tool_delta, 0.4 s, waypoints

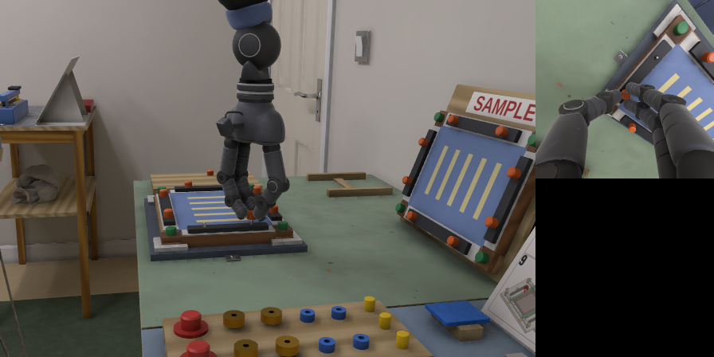R -18 264 918, 0 100 0, -77 0 64, 4, tips 0 -16 176, 15 11 178, -15 9 178. Base. Camera 339, 1 23 97, 100 -3 0

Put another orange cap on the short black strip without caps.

R500500508500500500496t500502499i500499499m500498499 B500500500
